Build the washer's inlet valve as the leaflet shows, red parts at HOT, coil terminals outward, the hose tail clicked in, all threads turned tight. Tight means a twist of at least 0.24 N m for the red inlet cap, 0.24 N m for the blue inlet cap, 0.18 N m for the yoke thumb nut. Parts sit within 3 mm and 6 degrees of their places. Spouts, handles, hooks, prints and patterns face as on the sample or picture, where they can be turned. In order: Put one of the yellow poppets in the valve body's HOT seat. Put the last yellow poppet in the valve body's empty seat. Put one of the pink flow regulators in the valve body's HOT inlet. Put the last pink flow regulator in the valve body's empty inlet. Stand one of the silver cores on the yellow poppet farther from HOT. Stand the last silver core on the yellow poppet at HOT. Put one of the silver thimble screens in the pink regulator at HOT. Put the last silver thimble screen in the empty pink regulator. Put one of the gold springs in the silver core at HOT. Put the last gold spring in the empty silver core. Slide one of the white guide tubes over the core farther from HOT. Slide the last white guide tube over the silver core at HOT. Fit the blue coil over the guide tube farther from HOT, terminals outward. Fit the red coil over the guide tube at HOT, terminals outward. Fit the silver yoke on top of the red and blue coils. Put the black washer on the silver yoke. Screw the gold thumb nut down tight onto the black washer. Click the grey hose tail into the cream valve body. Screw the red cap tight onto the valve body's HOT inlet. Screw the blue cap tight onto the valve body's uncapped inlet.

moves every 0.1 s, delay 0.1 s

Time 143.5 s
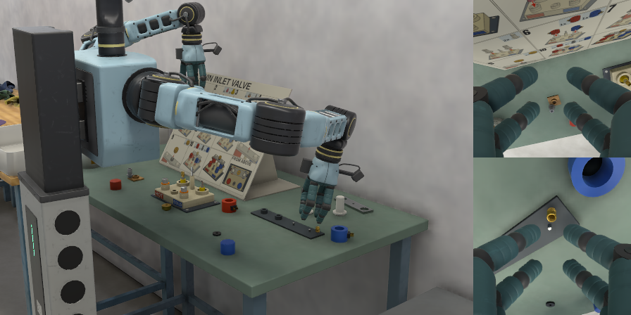C516 R542632603476597499501500400019t519483631i519517631m481518631r481482631e517567538 L467580732500600500535500406024t519520631i519480631m481481631r481519631e395548747

R498517500
R499517500
R499514500
hold
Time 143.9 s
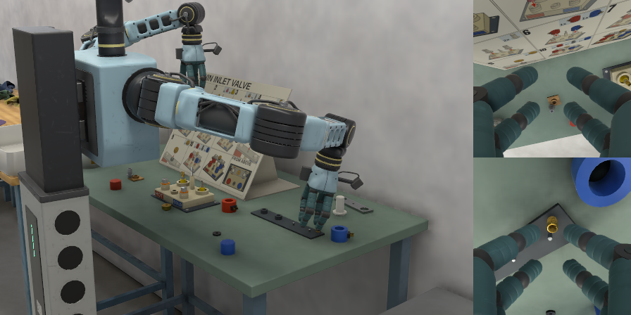C516 R542637604476597499501500400019t519483631i519517631m481518631r481482631e517568539 L467580732500600500535500406024t519520631i519480631m481481631r481519631e395548747

hold
hold
hold
Rt500506500i500495500m500496500r500505500
hold
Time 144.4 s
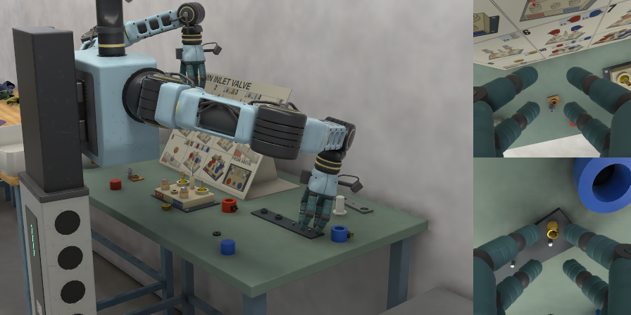C516 R542639604476597499501500400019t519483631i519517631m481518631r481483631e518568539 L467580732500600500535500406024t519520631i519480631m481481631r481519631e395548747

Rt500506500i500495500m500496500r500505500
Rt500506500i500495500m500496500r500505500
Rt500506500i500495500m500496500r500505500
Rt500501499i500499500m500496500r500505500
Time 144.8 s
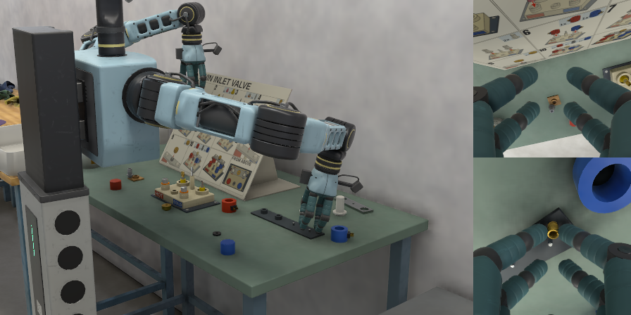C516 R542639604476597499501500400007t519490632i519513631m481513631r481488631e518568539 L467580732500600500535500406024t519520631i519480631m481481631r481519631e395548747

Ri500500499m500496500r500505500
Rt500499499m500496500r500505500
Rm500496500
Rm500496500
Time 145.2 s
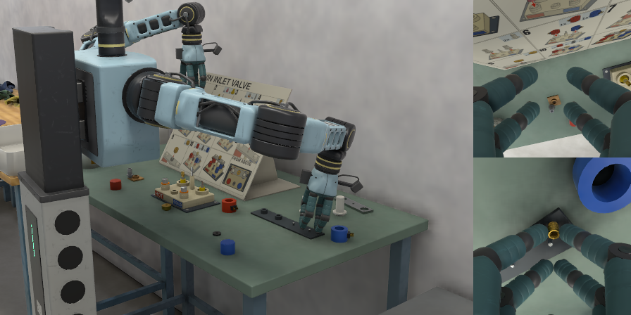C516 R542639604476597499501500400008t519489631i519514631m481509631r481494631e518568539 L467580732500600500535500406024t519520631i519480631m481481631r481519631e395548747

Rt500501499i500498499m500499499
Rt500504498i500493498m500494497r500507497
Rt500505498
R499498500
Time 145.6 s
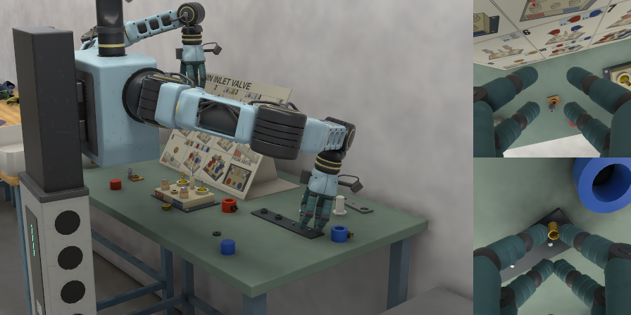C516 R542639604476597499501500400006t519490630i519512631m481508631r481495631e518568539 L467580732500600500535500406024t519520631i519480631m481481631r481519631e395548747

R499495500
R499490499t500503499
R499486499
R499483500
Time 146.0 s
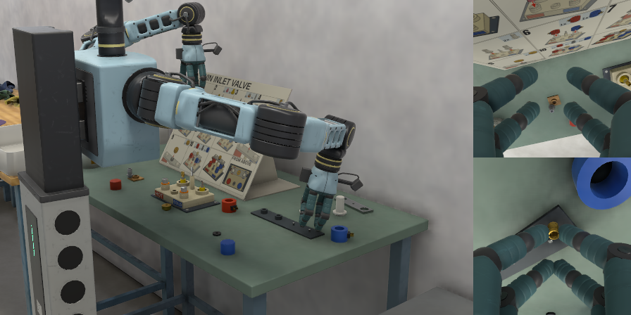C516 R542638604476597499501500400006t519491630i519512631m481508631r481495631e517568539 L467580732500600500535500406024t519520631i519480631m481481631r481519631e395548747

R499482500
R499484500
R499489500
R499493499
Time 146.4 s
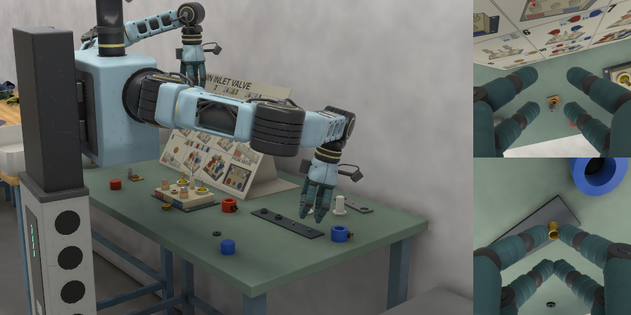C516 R542632604476597500501500400006t519490630i519512631m481508631r481495631e517567538 L467580732500600500535500406024t519520631i519480631m481481631r481519631e395548747

hold
hold
hold
hold
R498495501
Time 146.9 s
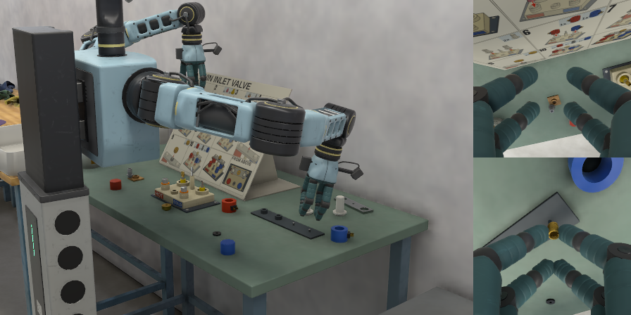C516 R542631603476597499501500400006t519490630i519512631m481508631r481495631e517567538 L467580732500600500535500406024t519520631i519480631m481481631r481519631e395548747

R495490503500499500500
R486485510500498500500
R475483519500496500500
R462485530500494500500
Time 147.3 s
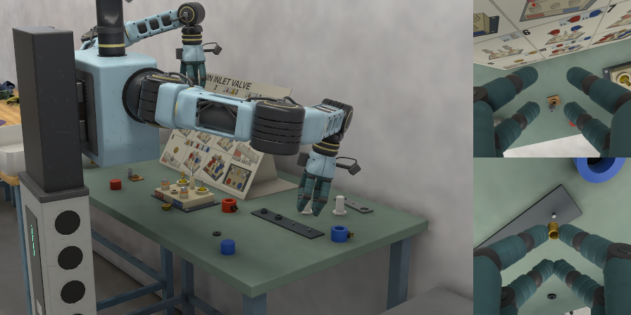C516 R541629605476597499502500400006t519490630i519512631m481508631r481495631e517566538 L467580732500600500535500406024t519520631i519480631m481481631r481519631e395548747

R451489538500493500500
R445493542500492500500e515501526
R442495544500492501500e517502532
R441497545500492501500e518504539
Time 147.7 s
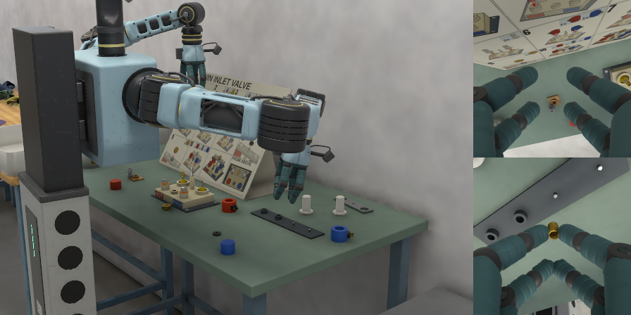C516 R525625617477597497510499401006t519490630i519512631m481508631r481495631e520566543 L467580732500600500535500406024t519520631i519480631m481481631r481519631e395548747

R440498545500492501500e518506547
R440499545500492501500e517504553
R440499545500492500500e515504557
R440498545500492500500e511506563
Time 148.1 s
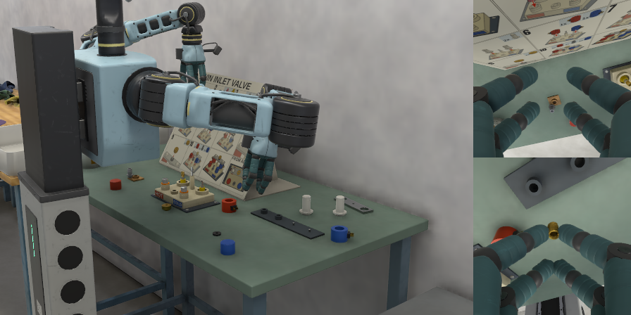C516 R507624632477597494519499402006t519490630i519512631m481508631r481495631e526568557 L467581732500600500535500406024t519520631i519480631m481481631r481519631e395548747

R440498545500491500500e506507569
R440498545500491501500e501506571
R441499545500492501500
R446499541501493501500
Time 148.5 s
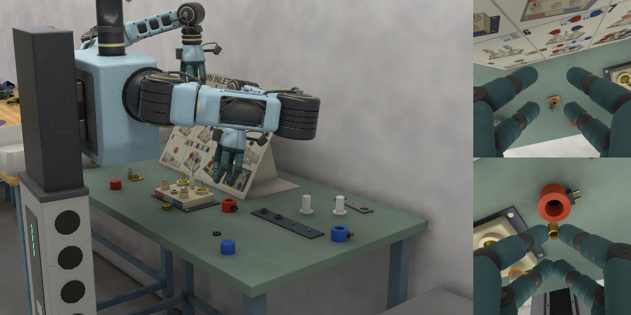C516 R491623645478597491527498404006t519490630i519512631m481508631r481495631e529569578 L467581732500600500535500406024t519520631i519480631m481481631r481519631e395548747

R453499536501494500500
R464499526501495500500
R475499518
R486499510
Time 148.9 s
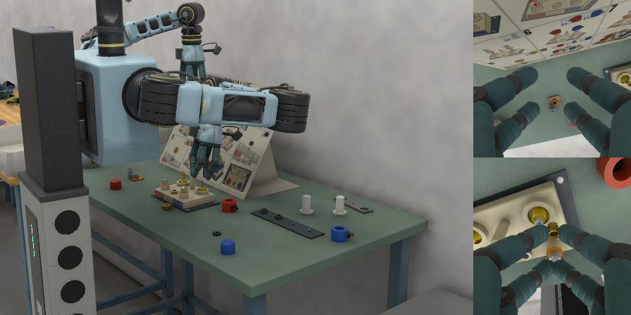C516 R474623658478597489535497406006t519490630i519512631m481508631r481495631e526570597 L466581732500600500535500406024t519520631i519480631m481481631r481519631e395548747

Ri500493497
hold
hold
R499500499
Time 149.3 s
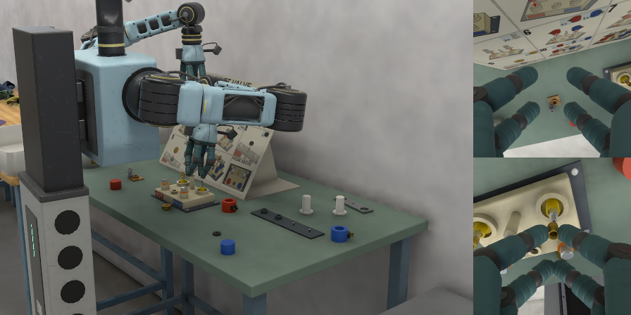C516 R472623660478597490536498407006t519490630i519512631m481508631r481495631e525570601 L467581732500600500535500406024t519520631i519480631m481481631r481519631e395548747

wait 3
R500500498
hold
hold
R500500498
hold
hold
R501500499
R501501499
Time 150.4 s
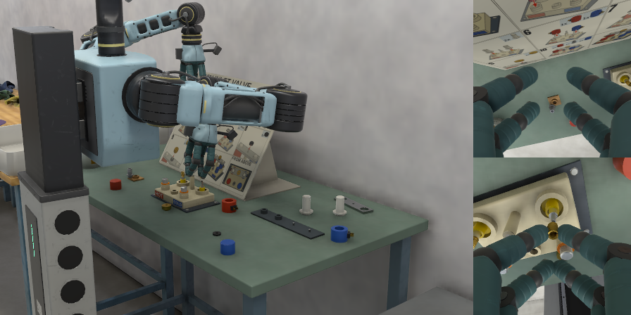C516 R472623659478597490536498407005t519490631i519512631m481508631r481495631e525571601 L467581732500600500535500406024t519520631i519480631m481481631r481519631e395548747

R501503499
R500504498
R500504498
R500504498
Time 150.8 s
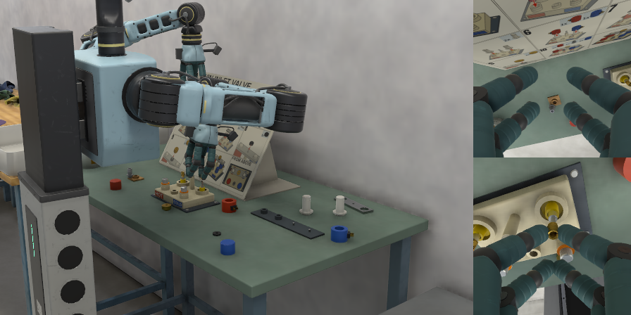C516 R472624660478597490536498407005t519490631i519512631m481508631r481495631e525571601 L467581732500600500535500406024t519520631i519480631m481481631r481519631e395548747

R500505499
R500505499
R500505499
R500504499
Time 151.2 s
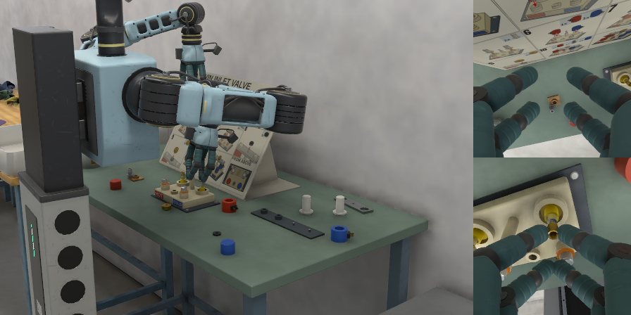C516 R472626659478597490536498407005t519490631i519512631m481508631r481495631e525572600 L467581732500600500535500406024t519520631i519480631m481481631r481519631e395548747

hold
hold
hold
hold
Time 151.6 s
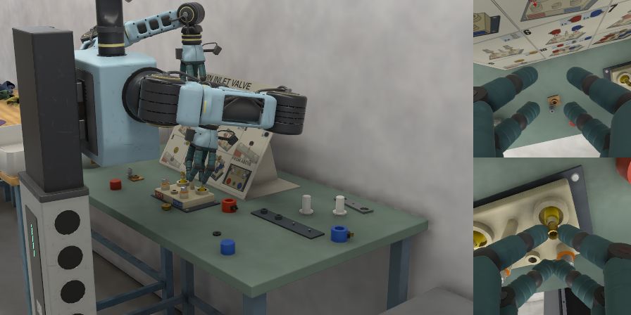C516 R473627659478597490536498407005t519490631i519512631m481508631r481495631e525572600 L467581732500600500535500406024t519520631i519480631m481481631r481519631e395548747

R499500499t500502500i500497499m500497499r500503499
Rt500499500i500499500m500499500r500499500
R499501499t500498500i500502500m500502500r500498500
R500500499t500496500i500504500m500504500r500496500
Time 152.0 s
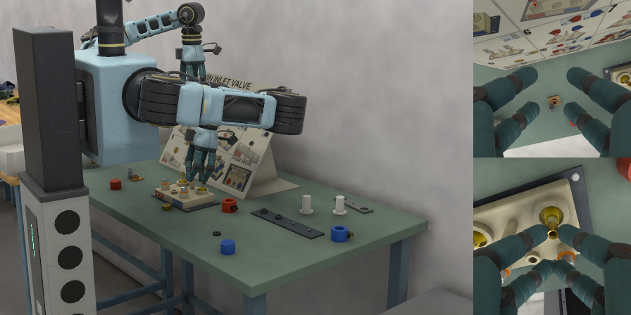C516 R472627660478597490536498407007t519489631i519512631m481508631r481494631e525572600 L467581732500600500535500406024t519520631i519480631m481481631r481519631e395548747

R500497498t500494500i500507500m500507500r500490500
R500492498t500495500i500505500m500507500
R500485498t500498500i500501500
R500480499
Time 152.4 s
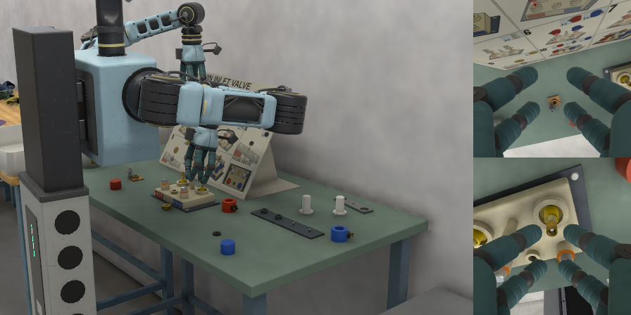C516 R472626659478597490536498407018t519483631i519518631m481514631r481486631e525572600 L467581732500600500535500406024t519520631i519480631m481481631r481519631e395548747

R500481499
R499484499
R499490499
hold
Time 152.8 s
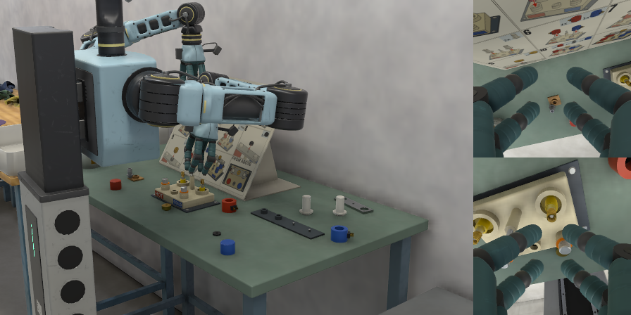C516 R473621659478597490536498407017t519484631i519516631m481516631r481484631e525569600 L467581732500600500535500406024t519520631i519480631m481481631r481519631e395548747

hold
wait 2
R505499498500500499500t500492500i500507500m500508500r500492499
R511500496501501499500
R524500493501504498500
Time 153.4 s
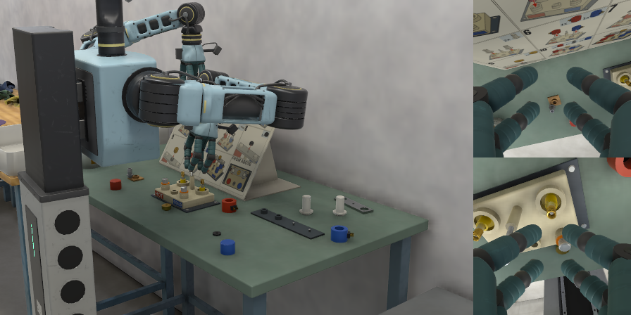C516 R473619659478597490536498407018t519483631i519517631m481517631r481483631e525569601 L467581732500600500535500406024t519520631i519480631m481481631r481519631e395548747

R536500489501506498500m500503500r500497500
R550500486501508497500
R560500483502509496500
R566499482502510495500
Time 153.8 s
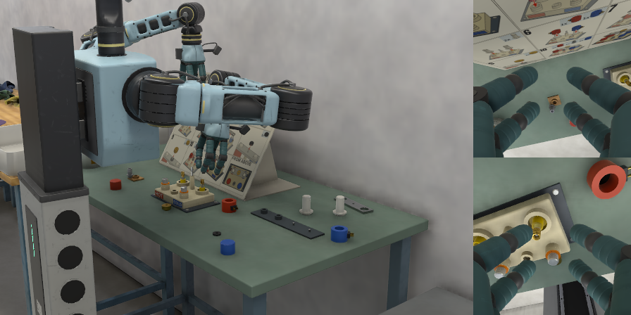C516 R483620657480598492530498405031t519476631i519523631m481524631r481476631e528568593 L467581732500600500535500406024t519520631i519480631m481481631r481519631e395548747

R568499481502511494500
R569499481501511494500
R570500480501511494500
R570500480501511495500
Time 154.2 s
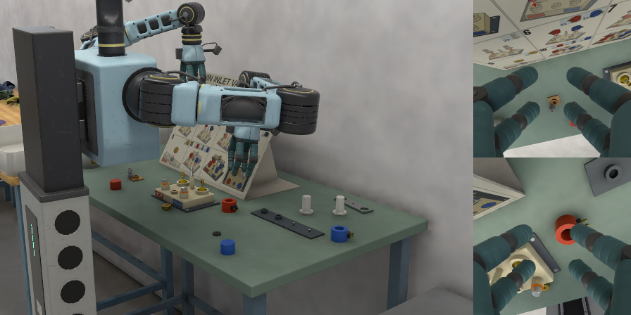C516 R501619652483598496521499402031t519476631i519523631m481524631r481476631e529567579 L467581732500600500535500406024t519520631i519480631m481481631r481519631e395548747

R571500480501511494500
R571500481500511494500
R570500481500511494500
R570500481500511494500
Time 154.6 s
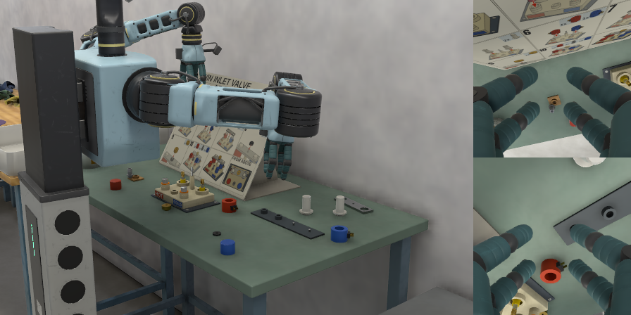C516 R527620645489599499507500400031t519476631i519523631m481524631r481476631e529565570 L467580732500600500535500406024t519520631i519480631m481481631r481519631e395548747

R570501481500511494500
R570502481500511494500
R568504482500510494500
R561508484500509495500
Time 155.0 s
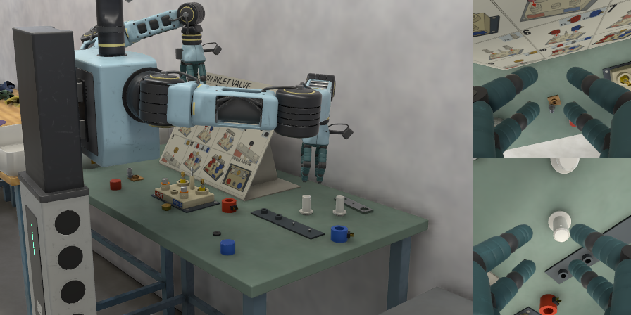C516 R549620639494600500495499400031t519476631i519523631m481524631r481476631e529565567 L467580732500600500535500406024t519520631i519480631m481481631r481519631e395548747

R551513486500508495500
R535515490500506496500
R520515494
R509511497
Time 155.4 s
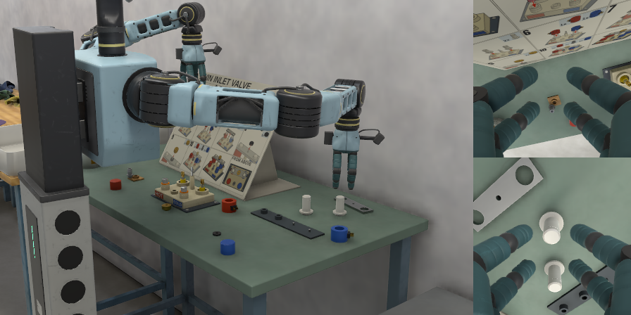C516 R565623635498600500486500401031t519476631i519523631m481524631r481476631e529566568 L467580732500600500535500406024t519520631i519480631m481481631r481519631e395548747

hold
R500502500
hold
hold
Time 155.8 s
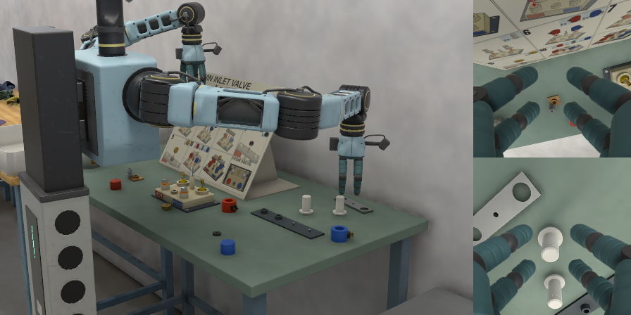C516 R569626634500600500484500401031t519476631i519523631m481524631r481476631e529567569 L467580732500600500535500406024t519520631i519480631m481481631r481519631e395548747

hold
hold
R499499500
hold
R499499500
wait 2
R498502500
R498506500
R498514500
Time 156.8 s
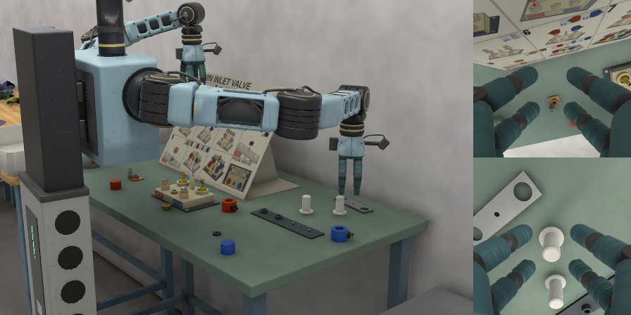C516 R569626634500600500484500401031t519476631i519523631m481524631r481476631e529567569 L467580732500600500535500406024t519520631i519480631m481481631r481519631e395548747

R499520500
R499525500
R499525500
R499521500
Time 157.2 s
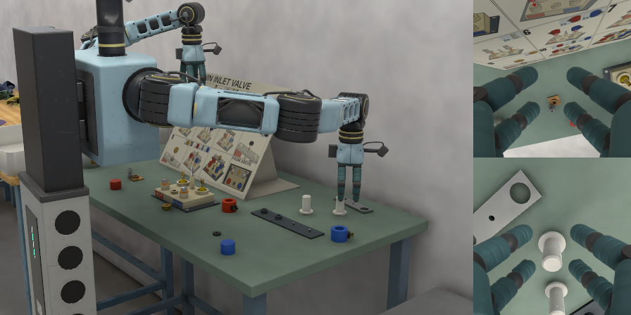C516 R569632635500600500484500401031t519476631i519523631m481524631r481476631e529569570 L467580732500600500535500406024t519520631i519480631m481481631r481519631e395548747

R499516499
R499509499
hold
hold
